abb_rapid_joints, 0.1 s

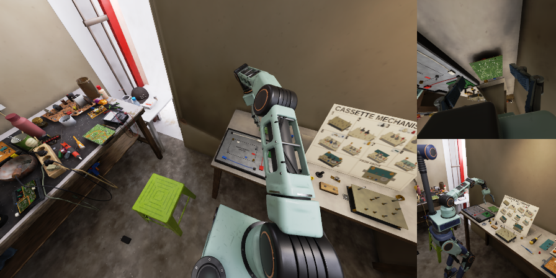R joints -16 71 17 41 -47 93 -51, 648 85 885, -8 -60 -79, 99 -12 0, 120. Torso joints 334. Base. Camera -11 162 1462, 56 22 -80, 37 -93 0
MoveAbsJ [-16.0,70.7,16.7,41.0,-46.7,93.1,-50.8], vmax, fine, tool0;
g_MoveTo 119.6;
Set_torso [334.2];
Set_base [0.0,0.0,0.0];

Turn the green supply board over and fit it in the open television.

MoveAbsJ [-15.7,72.1,16.4,40.7,-46.8,91.7,-50.4], vmax, fine, tool0;
Set_base [-0.1,0.0,0.0];
